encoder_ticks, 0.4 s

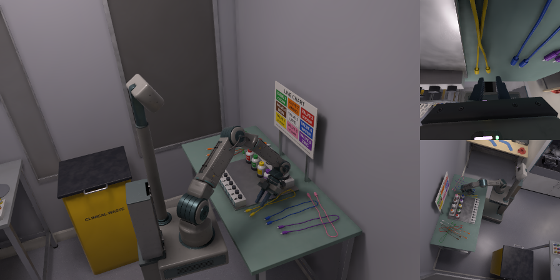R joints -44 58 -29 90 21 84 -16, 427 172 63, -66 -27 -70, 38 -93 0, 26. Torso joints 582. Base. Camera -50 -1080 1295, 16 83 -53, 97 -24 -9
1550,2713,1719,3077,2283,3005,1862,26,582,0,0,2048

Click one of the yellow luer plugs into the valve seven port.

1536,2714,1731,3144,2287,2937,1850,26,582,0,0,2048
